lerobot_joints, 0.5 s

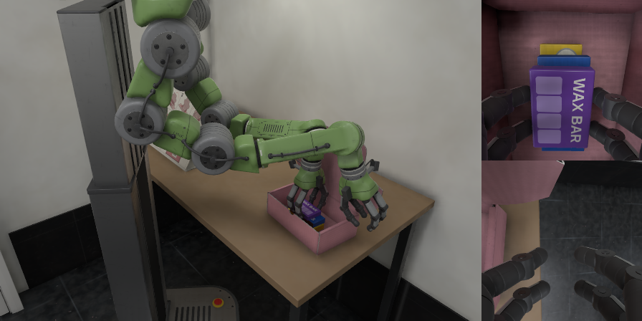R joints -1 -27 75 51 149 95 -155, 548 -201 923, 35 -4 -94, 57 -79 24, 24, tips 18 -20 147, 18 20 146, -18 20 147, -18 -20 147. L joints -32 -1 28 71 138 121 19, 436 -19 834, 0 0 -100, 87 49 0, 52, tips 18 33 146, 18 -34 147, -18 -34 146, -18 34 147. Torso joints 793. Base. Camera 170 -972 1541, 5 87 -49, 100 -6 0
{"right_j1.pos": -1.0, "right_j2.pos": -27.1, "right_j3.pos": 75.4, "right_j4.pos": 51.3, "right_j5.pos": 148.9, "right_j6.pos": 94.8, "right_j7.pos": -155.2, "right_grip.pos": 19, "right_thumb_x.pos": 18.2, "right_thumb_y.pos": -20.2, "right_thumb_z.pos": 146.6, "right_index_x.pos": 18.4, "right_index_y.pos": 19.7, "right_index_z.pos": 146.4, "right_middle_x.pos": -18.4, "right_middle_y.pos": 20.0, "right_middle_z.pos": 146.8, "right_ring_x.pos": -18.4, "right_ring_y.pos": -19.9, "right_ring_z.pos": 146.8, "left_j1.pos": -31.5, "left_j2.pos": -0.5, "left_j3.pos": 28.1, "left_j4.pos": 70.5, "left_j5.pos": 138.1, "left_j6.pos": 121.2, "left_j7.pos": 19.0, "left_grip.pos": 41, "left_thumb_x.pos": 18.3, "left_thumb_y.pos": 33.4, "left_thumb_z.pos": 146.4, "left_index_x.pos": 18.4, "left_index_y.pos": -34.4, "left_index_z.pos": 146.6, "left_middle_x.pos": -18.4, "left_middle_y.pos": -34.2, "left_middle_z.pos": 146.4, "left_ring_x.pos": -18.4, "left_ring_y.pos": 33.5, "left_ring_z.pos": 146.5, "t1.pos": 792.7, "forward.pos": 0.0, "left.pos": 0.0, "turn_left.pos": 0.0}

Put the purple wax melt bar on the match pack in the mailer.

{"right_j1.pos": -0.9, "right_j2.pos": -27.1, "right_j3.pos": 75.3, "right_j4.pos": 51.3, "right_j5.pos": 148.9, "right_j6.pos": 94.8, "right_j7.pos": -155.2, "right_grip.pos": 19, "right_thumb_x.pos": 18.2, "right_thumb_y.pos": -20.3, "right_thumb_z.pos": 147.2, "right_index_x.pos": 18.4, "right_index_y.pos": 19.9, "right_index_z.pos": 147.2, "right_middle_x.pos": -18.4, "right_middle_y.pos": 20.2, "right_middle_z.pos": 146.9, "right_ring_x.pos": -18.4, "right_ring_y.pos": -20.2, "right_ring_z.pos": 146.9, "left_j1.pos": -31.4, "left_j2.pos": -0.6, "left_j3.pos": 28.1, "left_j4.pos": 70.7, "left_j5.pos": 138.2, "left_j6.pos": 121.0, "left_j7.pos": 19.0, "left_grip.pos": 52, "left_thumb_x.pos": 18.3, "left_thumb_y.pos": 40.9, "left_thumb_z.pos": 146.5, "left_index_x.pos": 18.4, "left_index_y.pos": -41.3, "left_index_z.pos": 146.7, "left_middle_x.pos": -18.4, "left_middle_y.pos": -42.4, "left_middle_z.pos": 146.6, "left_ring_x.pos": -18.4, "left_ring_y.pos": 41.0, "left_ring_z.pos": 146.6, "t1.pos": 792.6, "forward.pos": 0.0, "left.pos": 0.0, "turn_left.pos": 0.0}
